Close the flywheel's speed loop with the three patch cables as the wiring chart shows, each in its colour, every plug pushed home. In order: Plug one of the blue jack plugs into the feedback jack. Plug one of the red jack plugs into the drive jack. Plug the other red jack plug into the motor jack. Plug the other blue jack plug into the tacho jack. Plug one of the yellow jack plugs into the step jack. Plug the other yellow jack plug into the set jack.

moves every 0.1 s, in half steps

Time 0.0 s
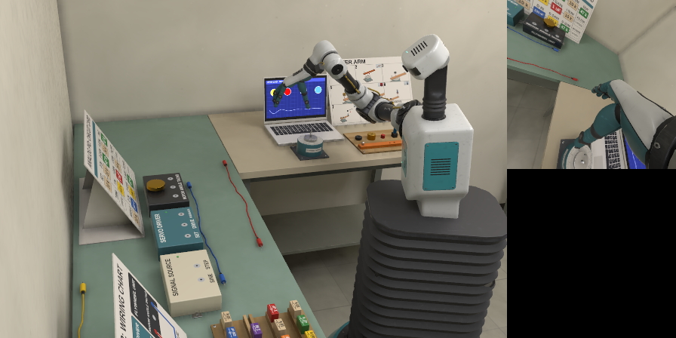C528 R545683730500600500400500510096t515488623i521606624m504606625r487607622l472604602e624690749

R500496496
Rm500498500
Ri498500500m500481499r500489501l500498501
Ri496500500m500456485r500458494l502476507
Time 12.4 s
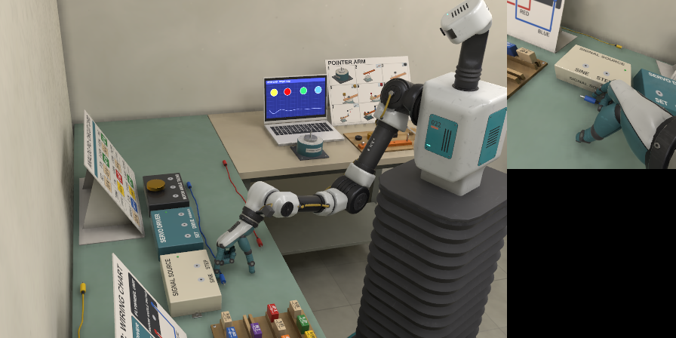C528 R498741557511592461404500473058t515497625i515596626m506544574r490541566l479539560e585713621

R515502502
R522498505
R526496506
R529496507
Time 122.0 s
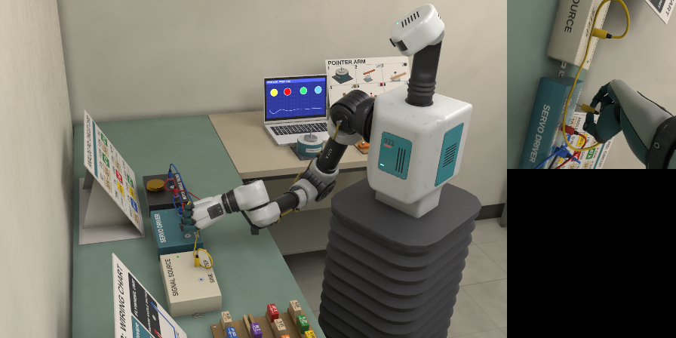C528 R461721588425544549446500416003t518534607i518557608m507545563r490543556l478542551e562715640

hold
hold
R502500498504500499500
R504504497506500499500
R503508495508500499500t499504498m500499501
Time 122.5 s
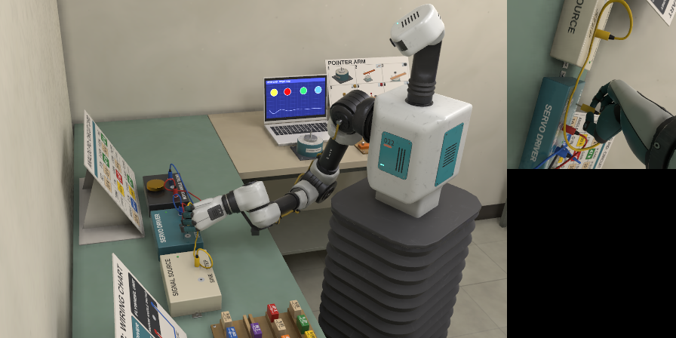C528 R461722588425543550446503416003t518534607i518557608m507545563r490543556l478542551e563715639

R503508495
R502508498
R502508500
R502510500
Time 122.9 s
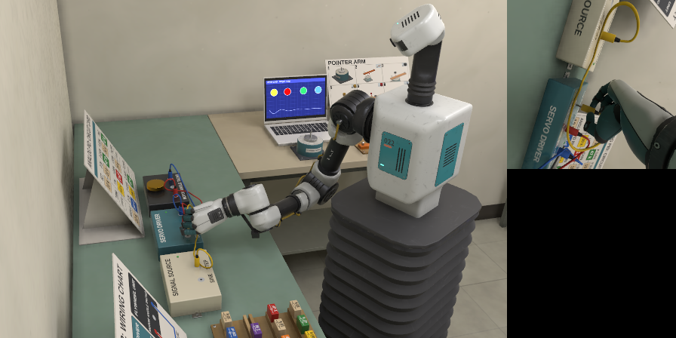C528 R461724588425543551446504416002t517534607i518557608m507544564r490543556l478542551e564716638

R502508498
R502506498
Rt500505498i501494497
hold
Rt501506497m500501499
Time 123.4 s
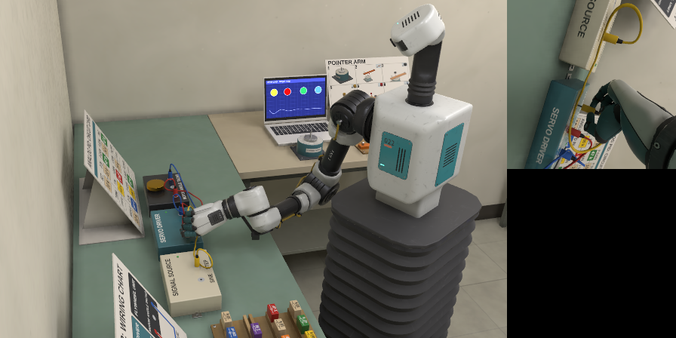C528 R461725587425543550446504416002t517534606i518557608m507544564r490543556l478542551e565716637

Rt501507497i501492496
Rt502511494i503488493m499500500r500500501l501500501
R502504500t502518490i504483489m500500501
R502510500t503520488i502480486
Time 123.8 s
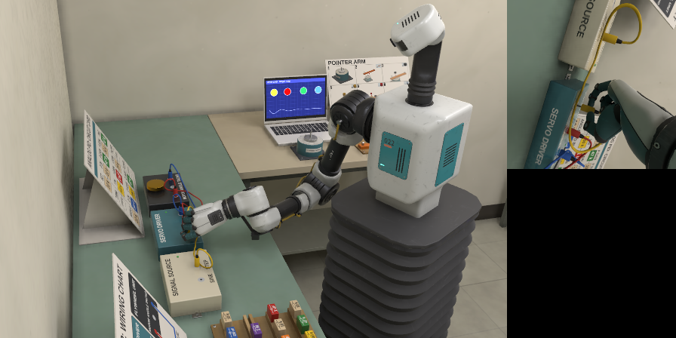C528 R461725587425543550446504416001t518535606i523558609m506545564r490542557l478542552e565716637

R505514505500502498500i499479485m500500499r500501499l500500499
R505512505t505519489i504479485
R503514506
R503514504
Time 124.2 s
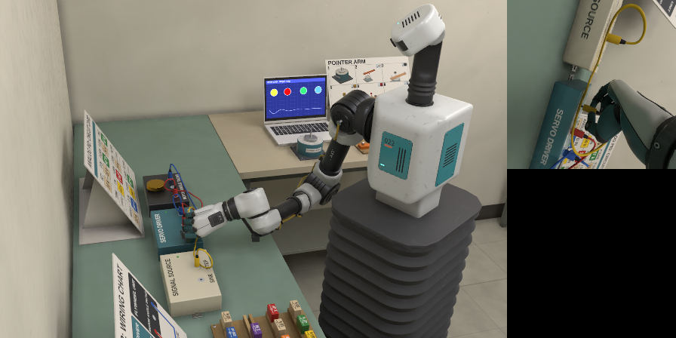C528 R461727588425543550445503416001t516535606i518557609m506545563r490543556l478542551e565716638

R503516506
R503520506
R503522506
R503522506502500498500
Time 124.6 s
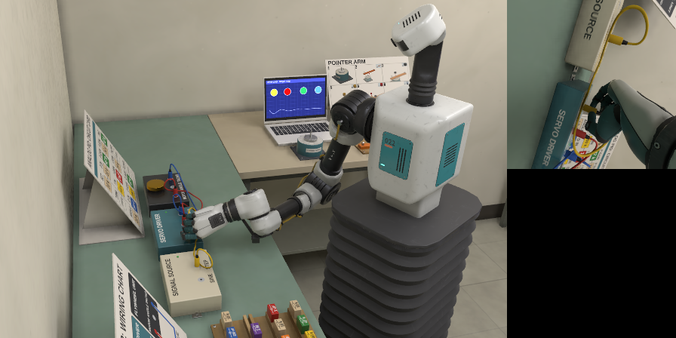C528 R462729588425543550446503416001t516536605i518557609m506545563r490543556l478542551e566716638

hold
hold
R503506504
R500500502
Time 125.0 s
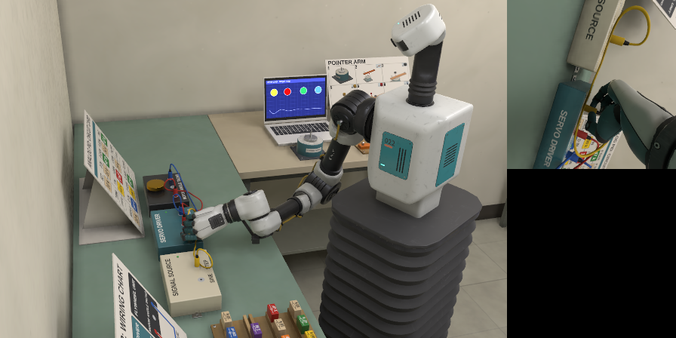C528 R461729588425543550446502416000t516536605i518557609m506545563r490543556l478542551e566716638

R500496502
R500494500
R500494500
hold
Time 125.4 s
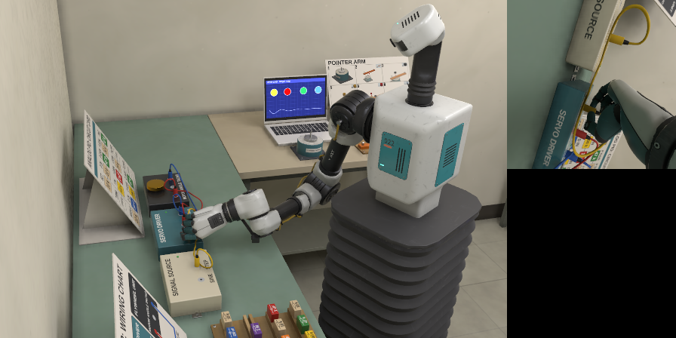C528 R461728588425544550446504416001t517535606i518557609m506545563r490543556l478542551e566716638

hold
R502496500t502510495i503488493
R502498500t499500500i500499500
Rt499498500i498501499
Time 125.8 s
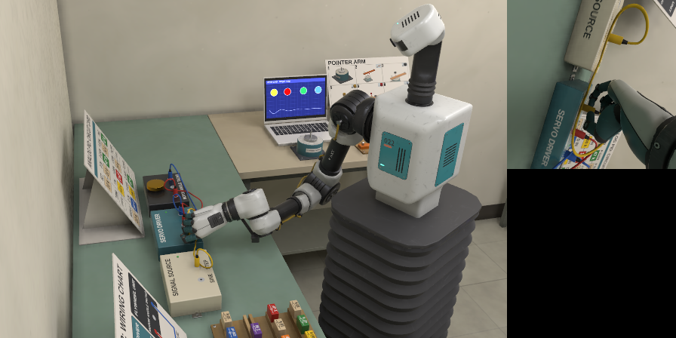C528 R461728588425543550446503416002t517534606i521558610m506545563r490543556l478542551e565716638

R504504497t499496502i496503499
Rt500491501i499510499m500499503r500499502l500499501
Rt500491501i498510498m500499507r500498505l501497503
Rt500497499i498505499m500498507r500499504l501498505
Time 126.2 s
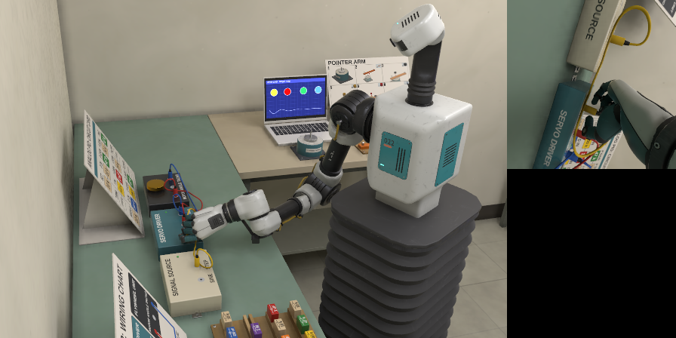C528 R461729588425543550446504416016t517525607i518568608m506544568r490542560l478539553e566716637

Rm500500506r500497504
Ri500498500m500500505r500498504l500500502
R511486492t498488502i498512502l500500502
R525468483t498487503i498513503r500500502
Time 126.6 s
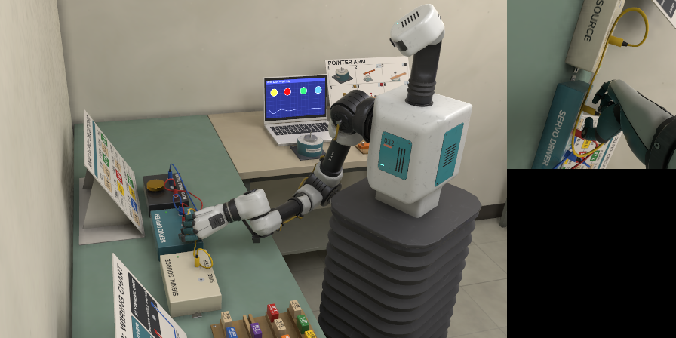C528 R463727587425543550446504416024t516520608i516574609m506543574r490539564l478539557e566717637

R544444476r500500502l500500502
R558422475502502502500
R558418495513508502500r500501501l501500502
R545434533529516501500t500499500r500501501
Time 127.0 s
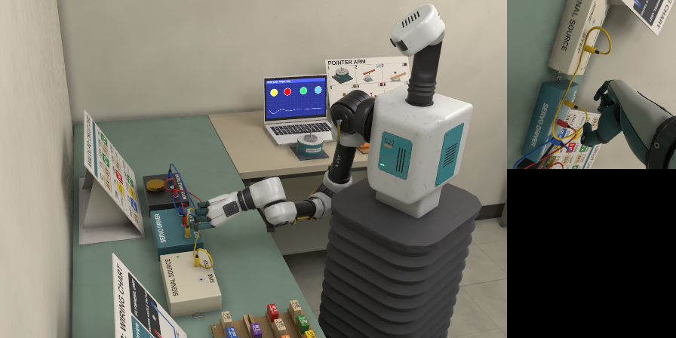C528 R473713585427540555443507418033t515514609i515580611m506543574r490540566l479539559e574721627

R532452561541522501500
R524464573545524500500
R522468573545524502500
R522472573545524502500
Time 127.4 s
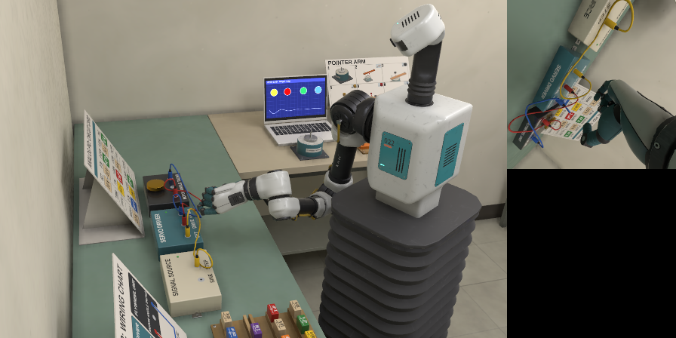C528 R478706600436521574432529433034t515513609i515580611m506543574r490540566l479539559e575721626

R522474573547524502500
R520474576547524502500
R519476572543524502500
R517478562537520503500
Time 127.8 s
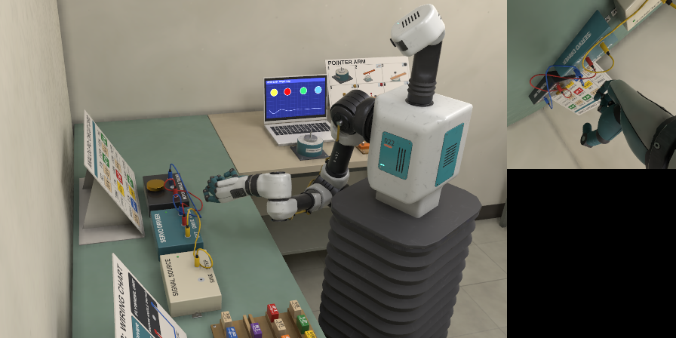C528 R482700615449496586422545456034t515513609i515580611m506543574r490540566l479539559e572718636

R513482548531516502500
R508486535523512502500
R506490523514510501500
R504492513510506500500
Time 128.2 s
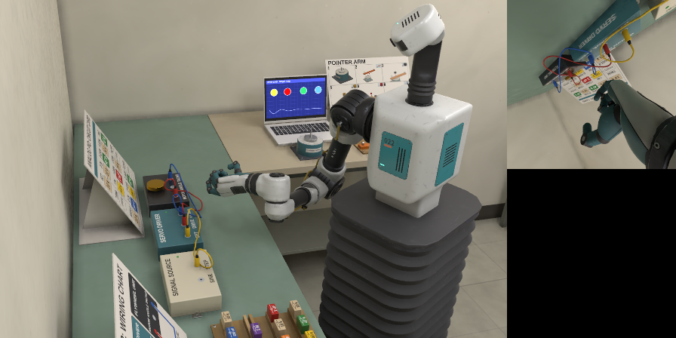C528 R484698622456483588419549468034t515513609i515580611m506543574r490540566l479539559e570714643

R503496506
hold
R502498500
hold
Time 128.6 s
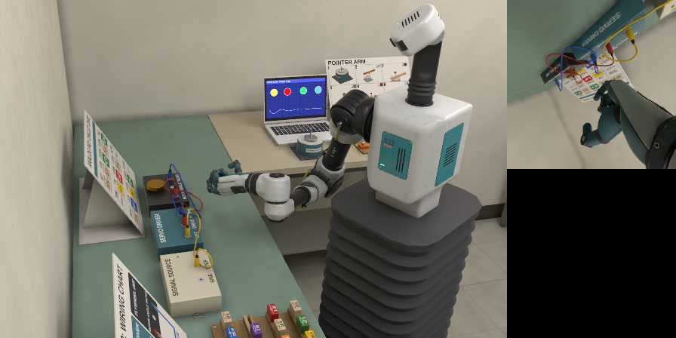C528 R485698623456482588419550470034t515513609i515580611m506543574r490540566l479539559e569713645

hold
hold
hold
hold
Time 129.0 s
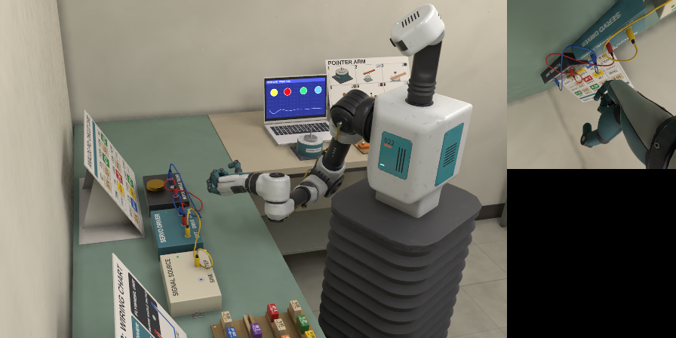C528 R485698623456482588419550470034t515513609i515580611m506543574r490540566l479539559e569713645

hold
hold
hold
hold
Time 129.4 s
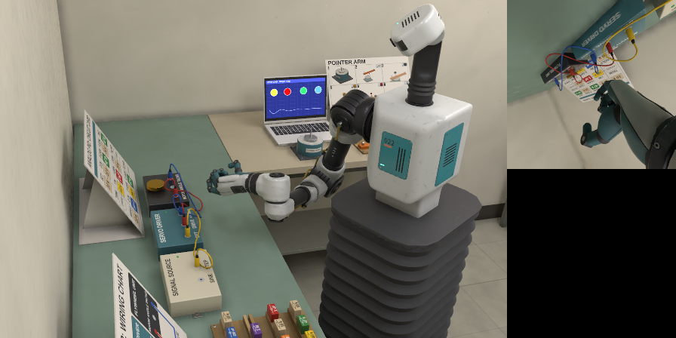C528 R485698623456482588419550470034t515513609i515580611m506543574r490540566l479539559e569713645

done
